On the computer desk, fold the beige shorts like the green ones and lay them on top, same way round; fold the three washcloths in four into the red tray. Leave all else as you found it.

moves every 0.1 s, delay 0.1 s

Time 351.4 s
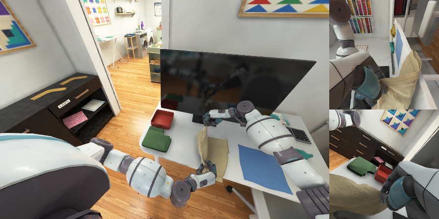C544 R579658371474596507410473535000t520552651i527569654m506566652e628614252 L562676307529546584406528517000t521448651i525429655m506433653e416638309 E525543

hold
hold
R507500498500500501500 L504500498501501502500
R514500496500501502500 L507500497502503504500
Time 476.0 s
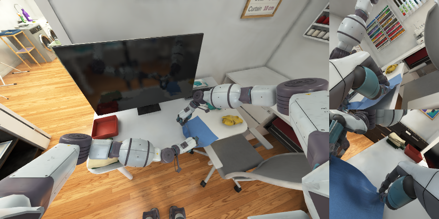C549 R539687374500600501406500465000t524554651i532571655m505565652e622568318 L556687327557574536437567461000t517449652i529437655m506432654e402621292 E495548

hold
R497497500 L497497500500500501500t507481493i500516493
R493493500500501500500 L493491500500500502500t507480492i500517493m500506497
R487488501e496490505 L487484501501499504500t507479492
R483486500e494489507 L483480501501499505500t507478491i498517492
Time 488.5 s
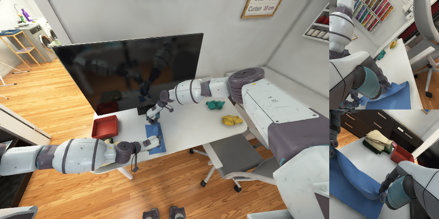C549 R478685374500600501404500473000t524554651i532571655m505565652e583570336 L487682324527588538421543457000t517448652i530439654m506433653e352595262 E495548

R491509498 L486510497502500492500e493521459
R492509498 L488510498502500493500
R493508499 L491508499502500494500
R495507499e492503501 L493508498502500495500
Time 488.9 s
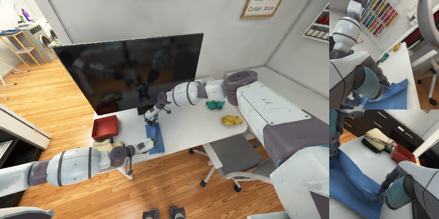C549 R475689373500600501404500473000t524554651i532571655m505565652e579573336 L483685323536584540425551459000t517448652i530439654m506433653e350604246 E495548

R496505499 L494506499501500496500
R496504500 L497505499501500497500
R497506499 L497505499501500497500
R497506499 L499505499501500496500
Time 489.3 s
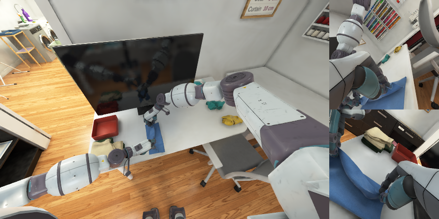C549 R473691373500600501404500473000t524554651i532571655m505565652e577574336 L481687323540582541427555460000t517448652i530439654m506433653e353613232 E495548

R497505499 L498505500502500496500
R497504499 L494505499502499497500e527537447
L492504498e518522465
Le508508485
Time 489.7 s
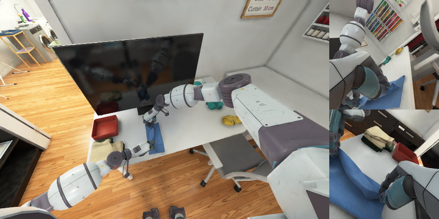C549 R472692373500600501404500473000t524554651i532571655m505565652e576575336 L479689322543580542430559460000t517448652i530439654m506433653e362627212 E495548

R500501501
hold
hold
hold
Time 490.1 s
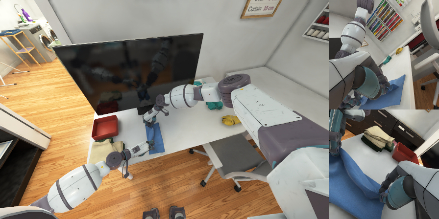C549 R472693373500600500404500473000t524554651i532571655m505565652e576576336 L479690322543580542430559460000t517448652i530439654m506433653e363627211 E495548

L500499501
hold
hold
hold
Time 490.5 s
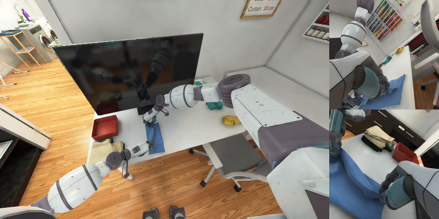C549 R472693373500600501404500473000t524554651i532571655m505565652e576576336 L479690322543580543430559460000t517448652i530439654m506433653e363627212 E495548

R499502500 L499502500500500496500
R498506499 L496504499502500491500
R497507498t501524489i497478491m501495498 L495506496502500490500t508470486i498521490m501508496
R497504499t499512495i497487495m501500500 L495503497503500492500t507484493i499507496m500502498
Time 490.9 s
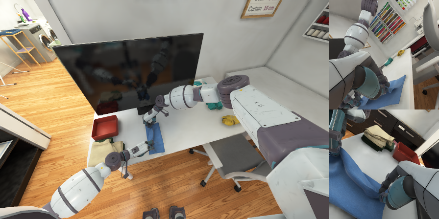C549 R472695372500600500404500473000t524554651i531571655m505565652e575577336 L478691322550575544435566461000t517448652i530440654m506433653e374637199 E495548

R496501501t498496501i498497499m500505502 L496500500502500495500t505497499i500498499m500500501
R495503500t498486502i500505499m500511502 L498501500t504508501i499488501m500495501
R495502499t498489503i500501500m500507502 L498500501t505506502i500492500m500499502
R495499498t499488502i500505500m500507501 L499499500t506509502i499490500m500496501
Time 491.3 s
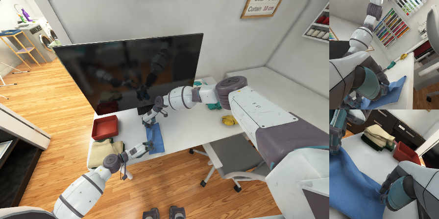C549 R470695373500600501404500473009t522544653i530573654m506573654e574578335 L477690322553572545438569463002t520453653i530431655m506430654e379640195 E495548

R495499498t500496501i500502501m500502501 L498499498t502504501i500497500m500498501
R495500498t500495500i500505500m500505500 L496499498t500505500i500495500m500495500
R494501498t500500499i500501500m500501500e494498502 L492500498t499506499i500495500m500493499
R493500498t500497500i500504500m500504500 L487500497t499509499i500491500m500490499
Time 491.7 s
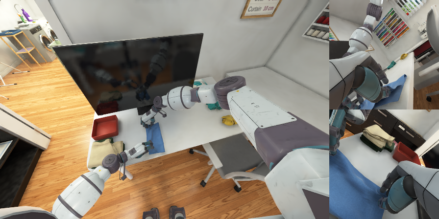C549 R468695372500600501404500473018t521538653i530577655m506577655e572578336 L475690321553572545438569463013t522459653i530425654m506425655e378639194 E495548

R491499498t500499500i500501500m500501500 L484500496500500501500t499508500i500492500m500492500
R488498497t500495500i500505500m500504500 L481498495499500503500m500495500
R484497495t500493500i500507500m500506500 L480496494498500505500
R482494495t500490500i500510500m500510500 L478492494498500507500m500499500
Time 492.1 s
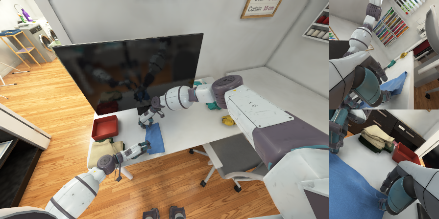C549 R463694370500600501404500473026t521535653i530581655m506581655e568577337 L468690319550574544436566462029t521466653i530417654m506417654e372634193 E495548

R481490495t500490500i500510500m500510500e487491504 L480488495498500509500t500501500e461465512
R481485495e488487505 L484484496497500512500e450452528
R483482495e490486505 L490484497496500513500e449446541
R490484497e496488504 L494487499497500510500
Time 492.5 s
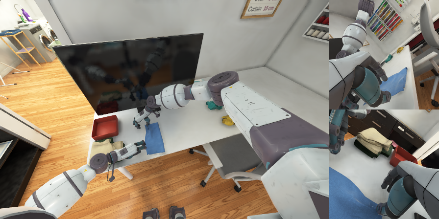C549 R456689368500600501404500473045t521525653i530591655m506591655e564573338 L461685317538583541426554459030t521467653i530417654m506417654e354616203 E495548

R495486499e499489503 L498489499498500506500
R498488499e500491502 L501490498498501505500
R497487499e500491502 L500490499499501505500
R497490499e500493502 L500493500499500504500e503505494
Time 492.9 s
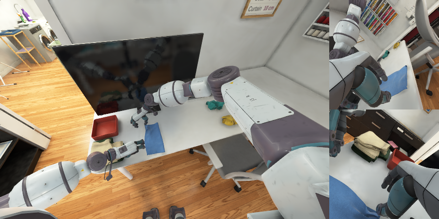C549 R453683368500600501404500473046t521525653i530591655m506591655e563568339 L459680317531587539422546459030t521467653i530417654m506417654e346605212 E495548

R499496498 Le503505495
Le500501500
hold
L500501500
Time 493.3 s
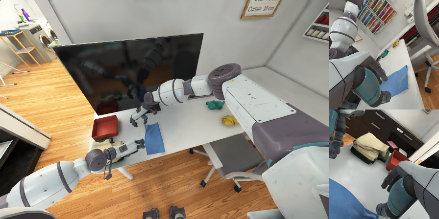C549 R453682367500600501404500473046t521525653i530591655m506591655e564567339 L459680316529588538421545458030t521467653i530417654m506417654e346606211 E495548

R506498501 L502500501499499501500e504506495
R516494503500501500500i500499500 L503500501498497501500e511516486
R528492504500503500500i500501500 L506501500497494500500
R538491505500504500500i500501500e534489498 L507502501496492500500t500499500
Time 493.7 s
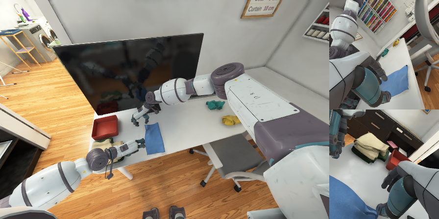C549 R459681369500600501403500474046t521525653i530591655m506591655e569565339 L461680317527589537423543454030t521467653i530417654m506417654e351612207 E495548

R545488508500505500500i500501500e540485496 L508501503495491501500i500501500m500501500e538545466
R549486510499505500500e543485494 L509501504495490501500i500499500m499500500e547549464
R551486510499505500500t500499500m500501500e544486491 L509502503494489501500t500498500i500501500m500501500e555550464
R552487510499505500500e543488489 L508502503494489502500t500499500i500499500e559547468
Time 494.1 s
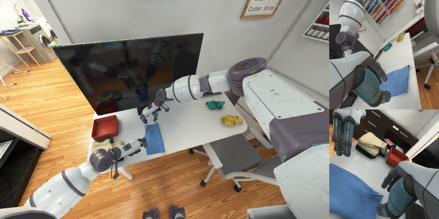C549 R478675372500600501402500481047t521525653i530592655m506591655e586559337 L464681318522592533430539440029t521466653i530417654m505417654e367630193 E495548

R551487511500505500500e542488487 L508501504494489502500t500499500i500501500e562544473
R551489511500505500500e540490486 L509502503494490501500t501495499i500503500m500502500e564540477
R551491510499505500500m500501500e539492485 L509503503494490501500t500499500i500501500m500501500e566537480
R551489513499506500500m500500499e537492484 L509502504495489501500t500498500i500501500e568533484
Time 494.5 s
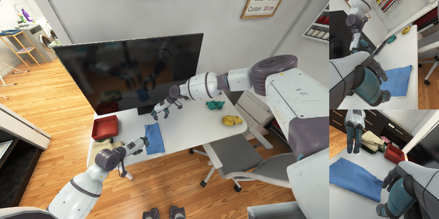C549 R499670377499600501401500488048t521524653i530592655m506592655e603555331 L466682319517594528439532428024t522463653i530419654m506419654e392646184 E495548

R551491512499506499500t501499500i500501500m500501500e535494483 L510502504495489502500t500502500i500501500e570529488
R551492512500505499500e533495482 L510502504494490502500t500501500i500499500e571525491
R551493512500505500500e532496481 L510501504494490502500t500499500i501500500e572521495
R551494513500505500500e530498481 L510501504494490501500t500500501i500501500m500501500e572517497
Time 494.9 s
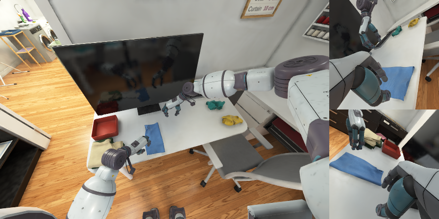C549 R520667382500600501400500496049t522523653i530593655m506593655e618553324 L469683321512597522450525417025t521464653i530418654m506419654e419656181 E495548

R551497512500505500500t500499500i500501500m500501500e528500482 L510503503495489501500e565512498
R550496513500506500500t499500500i500499500m500500499e526499482 L509503504496489501500i499500500m500500501e553508500
R550496514500506499500t500499500i500501500m500501500e523500482 L508502504497491501500t500498499i500501500m500501500e552504500
R550497514500506499500t500499500e521501483 Lt500500499e545502500
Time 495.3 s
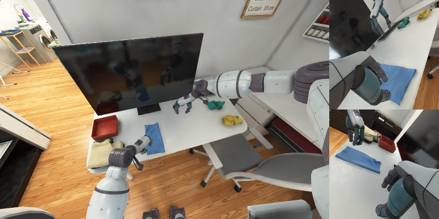C549 R541665387500600501400500504050t521523653i530593655m506593654e629553316 L472684321509598517462519409024t521464654i530419654m506419655e443659180 E495548

R538498511500504500500e515500488
R519501504e507500495
Re501499499
hold
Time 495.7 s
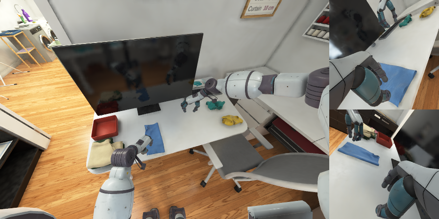C549 R551664389499600501400499508051t521522653i530594655m506594655e633553312 L473684321508598517463519409023t521464653i530420654m506420654e449659179 E495548

Lt500501500
L501504500
L502507501t501493499i500504499m500502499
L502510502t500499500i500501500m500501500
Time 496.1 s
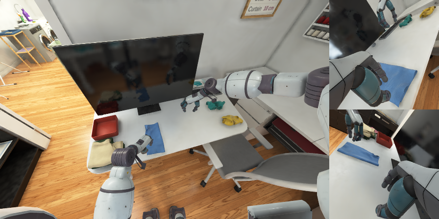C549 R551665389500600501400500508051t521522653i530594655m506594655e633553313 L473686322508598517463519409023t521464653i530421654m506421654e449659180 E495548

L501510502t500496500i500502500m500501500
L500507501t501489497i500507498m500504499
Lt500498500i500501500m500501500
L499501498t499503501i500498501
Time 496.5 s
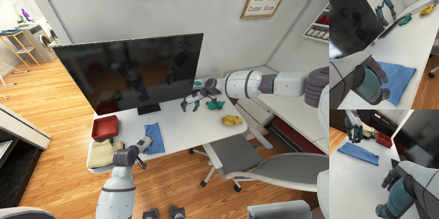C549 R551665389500600501400500508051t521522653i530594655m506594655e633553313 L473689322508598517463519409009t522455651i530427653m506424654e450659179 E495548

L498500496t499507502m500498501
L497501493
L496502490e495497489
L495504488e494496487
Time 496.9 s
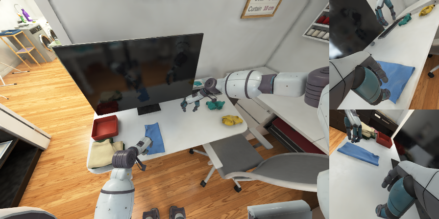C549 R551665389500600501400500508051t521522653i530594655m506594655e633553313 L472689320508598517463519409019t521462653i530422655m506422654e449658176 E495548

L494504486e494495485
L494503486e494494485
L494503485e494494485
R500500500 L494504485e494494485
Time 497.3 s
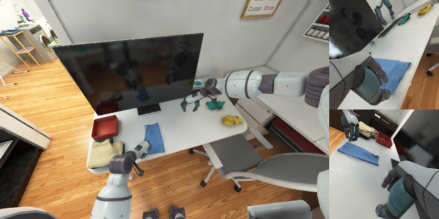C549 R551664390500600501400500508051t521522653i530594655m506594655e633553313 L470690314508598518463519409019t521462653i530422655m506422654e446656170 E495548

L494505485e495494484
L495503487e495493486
L495503488e495494487
L496503489e495495489
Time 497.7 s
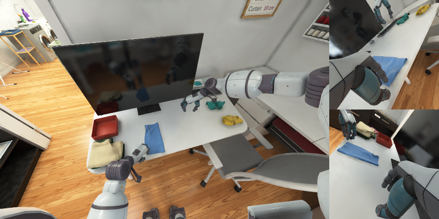C549 R551664390500600501400500508051t521522653i530594655m506594655e633553313 L468692309508598518463520409019t521462653i530422655m506422654e444654165 E495548

L496504490e496496490
L498499496e498497495
L499499499e499499499
Le500499499
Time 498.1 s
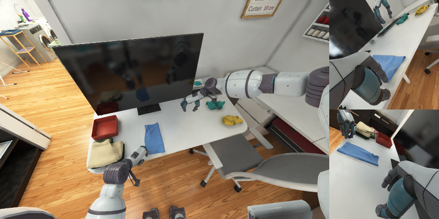C549 R551664390500600501400500508051t521522653i530594655m506594655e633553313 L467692307508598518463519409019t521462653i530422655m506422654e443653162 E495548

hold
hold
hold
hold
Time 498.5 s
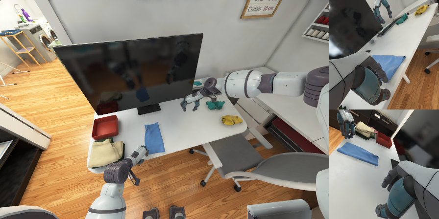C549 R551665390500600500400500508051t521522653i530594655m506594655e632553313 L467693306508598517463519409019t521462653i530422655m506422654e443653162 E495548

hold
L500499500
hold
hold
hold
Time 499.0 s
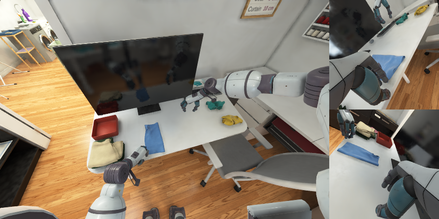C549 R551665390500600501400500508051t521522653i530594655m506594655e632553313 L467693306508598517463519409019t521462653i530422655m506422654e443653162 E495548

Le491500501
Le478499501
Le468498503
L500499500500500500500e465497504
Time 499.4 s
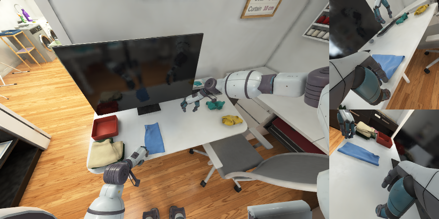C549 R551665389500600501400500508051t521522653i530594655m506594655e633553313 L467692306508598517463519409019t521462653i530422655m506422654e436652162 E495548

Le465496505
Le475497504
hold
hold
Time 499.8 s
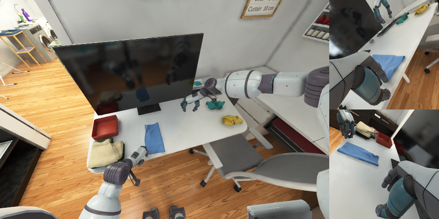C549 R551665389500600501400500508051t521522653i530594655m506594655e633553313 L467692306508598517463519409019t521462653i530422655m506422654e426651163 E495548

hold
hold
hold
R509500503500501500500t500498500i500502500m500502500 L500496501
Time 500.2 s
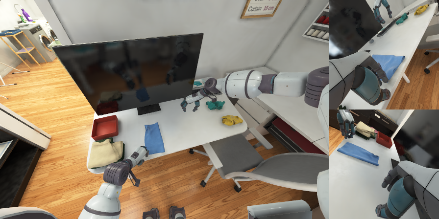C549 R551665389500600501400500508051t521522653i530594655m506594655e633553313 L467692306508598517463519409019t521462653i530422655m506422654e426651163 E495548

R520499507500503500500i500501500 L500491501e511502500
R533499512500504500500t500496500i500503500m500503500 L501486502e512503501
R541499515499505500500t500499500i500501500m500501500 L502482501e508503503
R546499516499506500500t500499500i500502500m500501500 L502480502e502503506
